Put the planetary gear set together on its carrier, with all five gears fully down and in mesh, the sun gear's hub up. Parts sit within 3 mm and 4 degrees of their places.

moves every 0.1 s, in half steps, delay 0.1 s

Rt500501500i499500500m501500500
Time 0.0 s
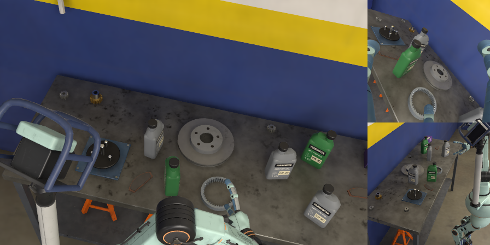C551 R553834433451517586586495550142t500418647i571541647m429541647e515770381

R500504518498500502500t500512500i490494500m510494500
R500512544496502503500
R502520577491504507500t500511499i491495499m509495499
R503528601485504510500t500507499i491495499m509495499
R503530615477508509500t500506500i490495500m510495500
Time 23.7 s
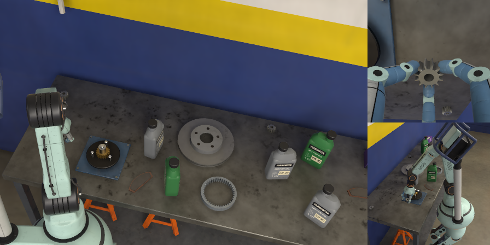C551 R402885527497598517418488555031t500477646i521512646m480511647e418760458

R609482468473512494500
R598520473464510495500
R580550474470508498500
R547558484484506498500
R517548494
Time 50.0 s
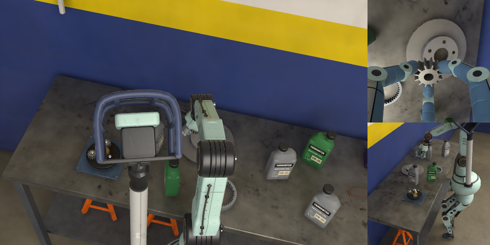C551 R535855523499595531573480566031t500476646i520512646m480511646e542759425

hold
hold
B498505500
B495513501
B492520501
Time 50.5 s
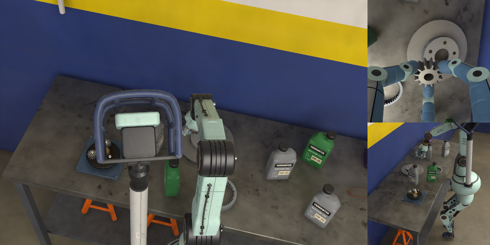C551 R535855523498595530573481566031t500476646i520512646m480511646e541759425

B489524501
B489524501
B491520501
B495512501
hold
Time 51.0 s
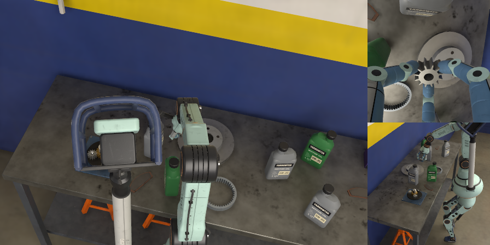C551 R522855518498595530572480566031t500476646i520512646m480511646e529759420

hold
hold
hold
hold
Ri482494491m520491490
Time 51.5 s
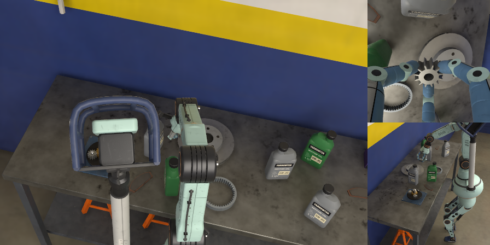C551 R521855518498595530572480566031t500476646i520512646m480511646e528759420

hold
hold
hold
R472486498500502502500
R440474496500506502500
R410468494499508508500
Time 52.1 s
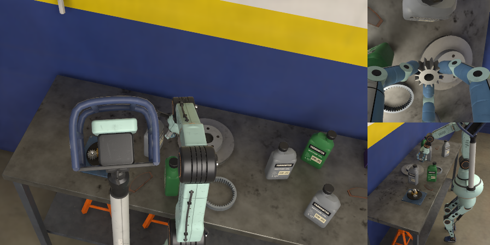C551 R517853517498595530573481565031t500476645i520512646m480511646e528759419

R388466493498512514500
R378476494498514518500
R374492493497514520500
R374516493495516520500
R378540494494518517500
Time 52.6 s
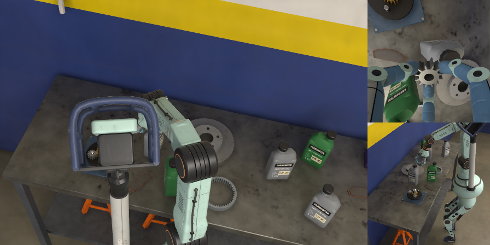C551 R486848515489595529583492556031t500476645i520512646m480511646e528759422

R392564496490518511500
R402584497486520502500
R411596500475520489500
R419602501468518480500
R433604501471516476500
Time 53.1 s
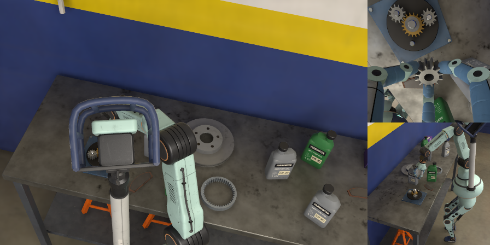C551 R458869514496599515592498540031t500476645i520512646m480512646e513766441

R452600500479512479500
R476578499489506490500
R492554499496502497500
R500526498
hold
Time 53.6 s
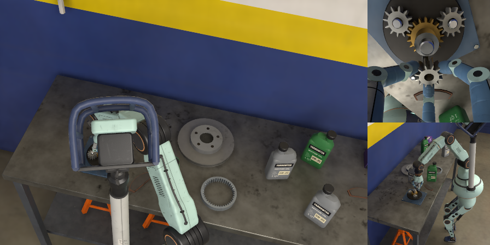C551 R450890513509600501594491534031t500476645i520512646m480512646e495781459

R500500500
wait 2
R500500500t499511496m521492490
R500502498498498500500
R499504496496496499500
R498506498
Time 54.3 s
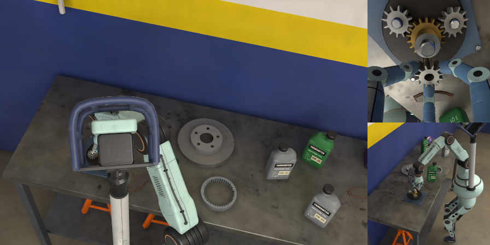C551 R450891513509600501593491535031t500477645i520512646m480512646e495781459

R500508498498498500500
R500508498
R500510500
R500512500
R500512500
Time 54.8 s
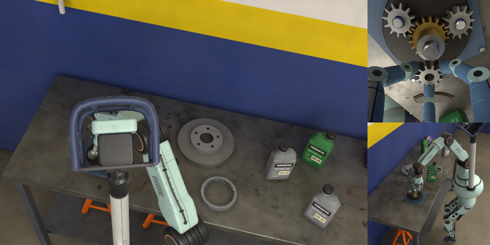C551 R450893512509600500593492536031t500477645i520512646m480512646e494782460

R500512502
R500510502
R500510502
R500510502
R500510502
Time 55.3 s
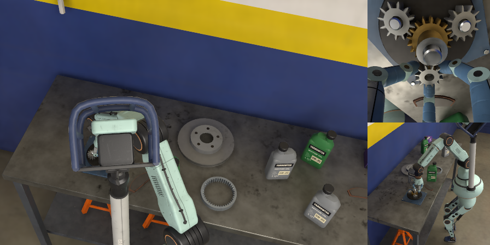C551 R450896512509600499593492536031t500477646i520512646m480512646e493784461

R500510502
R500512502
R500512502
R500510502
hold
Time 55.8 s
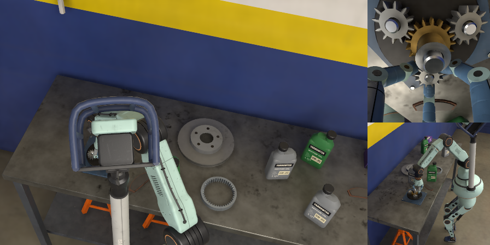C551 R450899512509600499593492536031t500477646i520512646m480512646e492785462

R500502502
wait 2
Rt500505498i490497497m511495496
R500498502t500501500i499500500m501500500
Rt500498500i502501500m498501500
R500494502t500496500i503502500m497502500
R500472502t500489500i509505500m490506499
